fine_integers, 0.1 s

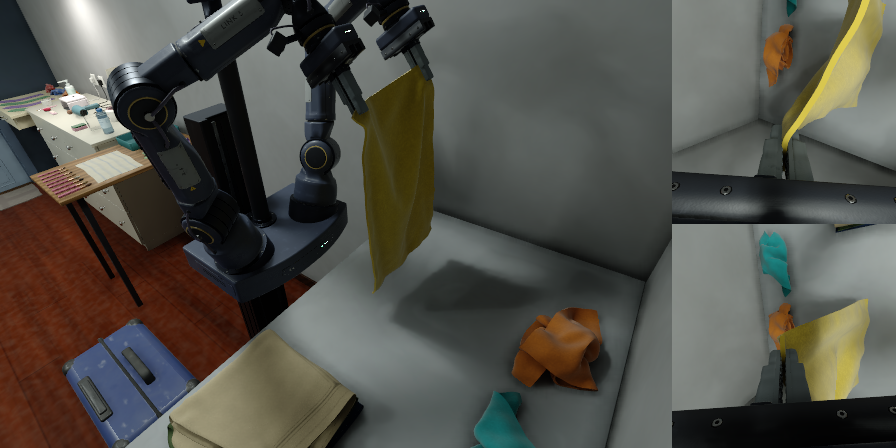R 408 -43 1394, 58 0 -82, -82 0 -58, 3. L 409 191 1394, 57 0 -82, -82 0 -57, 3. Base. Camera 798 -542 1600, -56 59 -58, 76 64 -8
40835,-4337,139434,-18674,18765,-5953,320,40864,19074,139439,-18736,18772,-5861,284,0,0,0

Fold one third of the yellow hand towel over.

40833,-4336,139440,-18665,18775,-5947,507,40876,19069,139458,-18704,18772,-5878,0,-4,-1,-1
